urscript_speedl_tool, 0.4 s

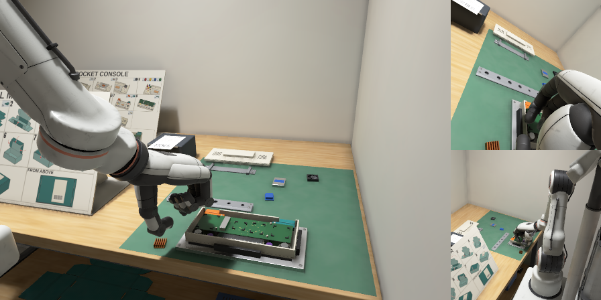R -105 349 518, 8 99 10, 59 -13 79, 10, tips 25 44 155, 25 89 157, 9 62 105, -14 57 94, -31 56 84. Base. Camera 1199, -1 36 93, 100 4 0

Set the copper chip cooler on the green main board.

speedl(in_tool([0.035, -0.037, 0.005, 0.09, 0.06, -0.67]), a=5)
rq_move(236)
set_thumb([0.000, 0.000, 0.000])
set_index([0.000, 0.000, 0.000])
set_middle([0.000, 0.000, 0.000])
set_ring([0.000, 0.000, 0.000])
set_little([0.000, 0.000, 0.000])
set_base([0.000, 0.000, 0.000])
